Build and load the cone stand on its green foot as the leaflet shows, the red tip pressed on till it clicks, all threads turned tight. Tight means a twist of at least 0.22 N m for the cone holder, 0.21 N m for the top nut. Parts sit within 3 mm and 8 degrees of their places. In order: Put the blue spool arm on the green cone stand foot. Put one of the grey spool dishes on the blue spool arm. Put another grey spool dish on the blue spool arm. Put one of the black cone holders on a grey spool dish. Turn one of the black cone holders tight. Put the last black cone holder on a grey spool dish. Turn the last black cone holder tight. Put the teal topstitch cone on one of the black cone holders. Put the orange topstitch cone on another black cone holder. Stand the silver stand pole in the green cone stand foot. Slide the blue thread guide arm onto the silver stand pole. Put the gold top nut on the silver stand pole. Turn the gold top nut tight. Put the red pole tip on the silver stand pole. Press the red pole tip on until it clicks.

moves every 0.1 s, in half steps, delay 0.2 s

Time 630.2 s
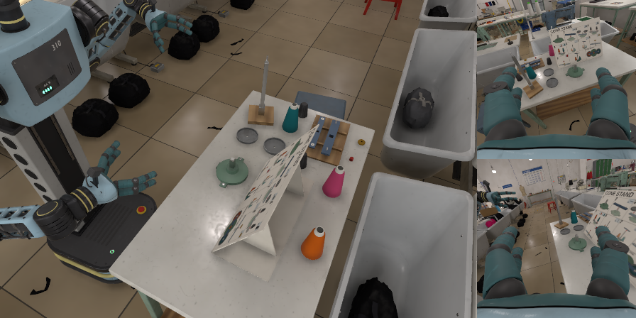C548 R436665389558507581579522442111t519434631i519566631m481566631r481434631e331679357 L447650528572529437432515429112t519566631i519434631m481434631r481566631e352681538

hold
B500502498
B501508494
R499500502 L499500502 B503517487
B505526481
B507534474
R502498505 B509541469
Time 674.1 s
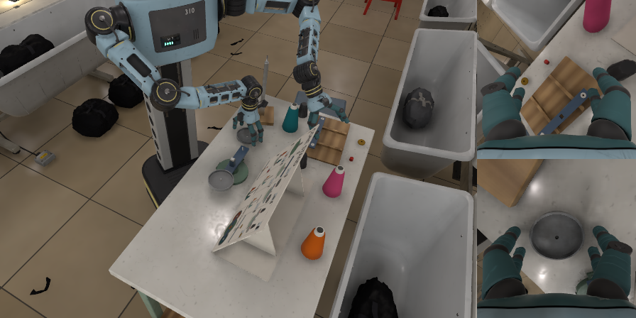C548 R515733492500600500562500422105t519439631i519561631m481561631r481439631e444667466 L590705474548576457413536467106t519561631i519439631m481439631r481561631e565631567

hold
hold
Rt500505500i500495500m500495500r500504500
hold
Rt500504500i500495500m500495500r500504500
Rt500504500i500495500m500495500r500504500
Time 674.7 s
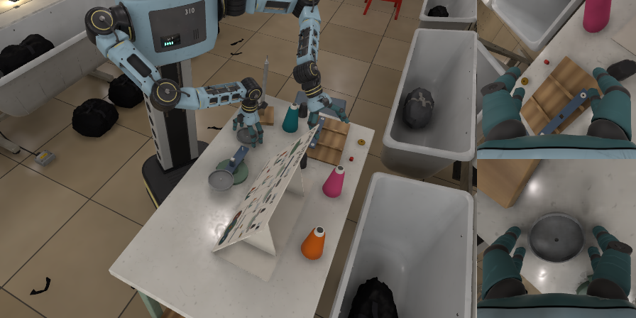C548 R515734492500600500562500422100t519442631i519559631m481559631r481441631e444668466 L590705474548576457413536467106t519561631i519439631m481439631r481561631e565631567

Rt500504500i500495500m500495500r500504500
Rt500504500i500495500m500495500r500504500
Rt500504500i500495500m500495500r500504500
Rt500504500i500495500m500495500r500504500
Rt500504500i500495500m500495500r500504500
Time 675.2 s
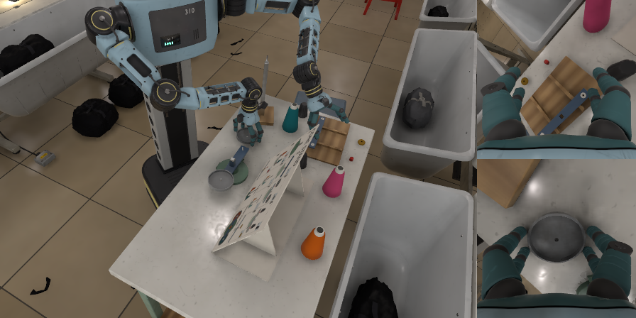C548 R515734492500600500562500422085t519449631i519551631m481551631r481447631e444668466 L590705474548576457413536467106t519561631i519439631m481439631r481561631e565631567

Rt500504500i500495500m500495500r500504500
Rt500499500i500495500m500501500r500504500
Rt500499500i500501500m500501500r500504500
Rt500505500i500494500m500493500r500506500
Rt500515500i500479499m500478499r500520500
Rt500523499i500465496m500465496r500533497
Rt500524498i500463494m500463494r500536495
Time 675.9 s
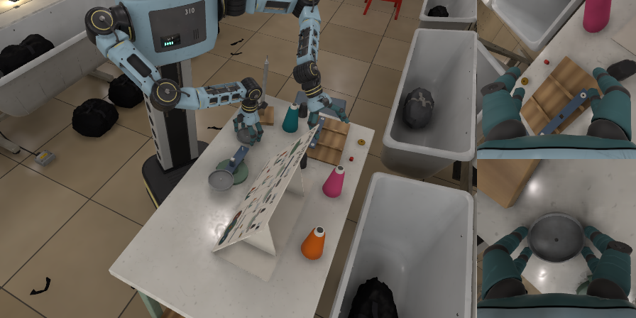C548 R515734492500600500562500422077t519453631i519546631m481547631r481453631e444668466 L590705474548576457413536467106t519561631i519439631m481439631r481561631e565631567

R497496501r500536495
R497484501
R497470501
R497450501e504482482
R498440499
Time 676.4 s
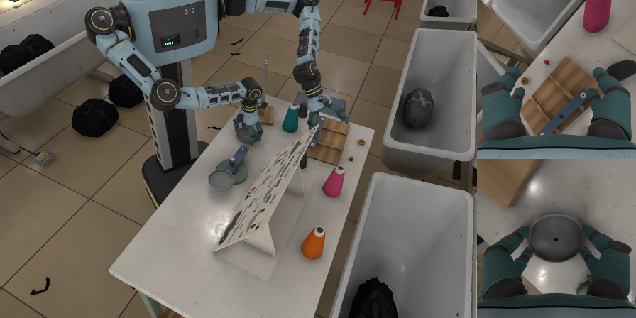C548 R515732492500600500562500422075t519454631i519546631m481546631r481454631e444667465 L590705474548576457413536467106t519561631i519439631m481439631r481561631e565631567

R497450501
hold
hold
hold
hold
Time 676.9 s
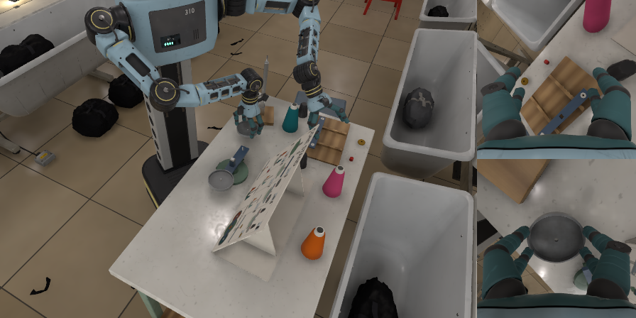C548 R515724492500600500562500422075t519454631i519546631m481546631r481454631e444664462 L589705474548576457413536467106t519561631i519439631m481439631r481561631e565631567

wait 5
R494480487
R491460471500502500500
R488440443500506500500
R485434418500508500500
R482440396499510502500
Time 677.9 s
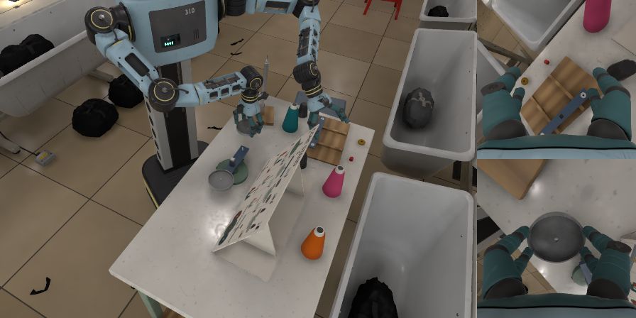C548 R515719488500600500562500421075t519454631i519546631m481546631r481454631e443663459 L590705474548576457413536467106t519561631i519439631m481439631r481561631e565631567

R480454384499510502500
R481480393499510502500
R482506413499508502500
R488532445
R492546474
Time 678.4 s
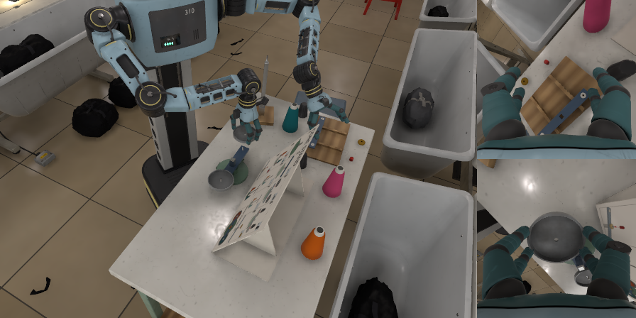C548 R511711465499600500556501417075t519454631i519546631m481546631r481454631e437660449 L589705474548576457413536467106t519561631i519439631m481439631r481561631e565631567

R496538492
hold
hold
hold
hold
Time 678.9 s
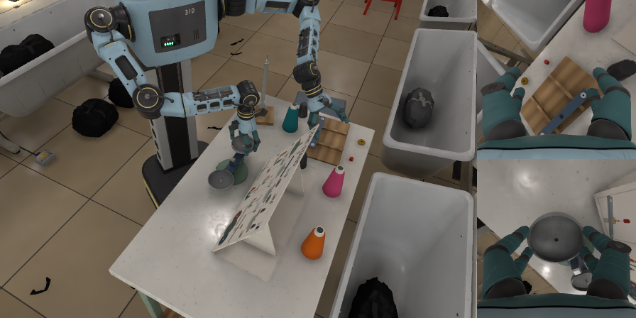C548 R510717463499600500555501417075t519454631i519546631m481546631r481454631e435662450 L590705474548576457413536467106t519561631i519439631m481439631r481561631e565631567

R498504499499502497500
R499508497
R497512497
R496512499501500498500
R497514501
R497516501t499523498i501464494m501464494r501535494e502498501
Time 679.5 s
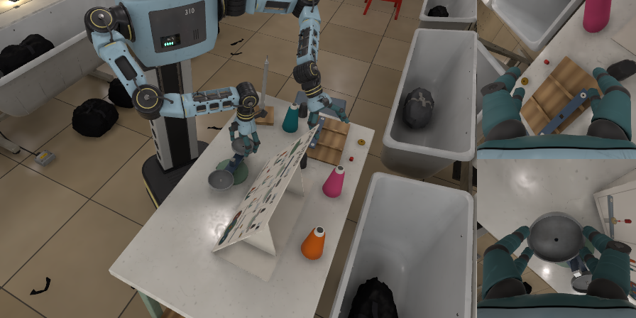C548 R510719462500600500555500416075t519454631i519546631m481546631r481454631e435662450 L590705474548576457413536467106t519561631i519439631m481439631r481561631e565631567

R497518501i501464494m501464494r501535494
R498516499i501464494m501464494r501535495
R498512499i501464494m501464494r501535495
Ri501464494m501464494r501535495
Ri501464494m501464494r501535495
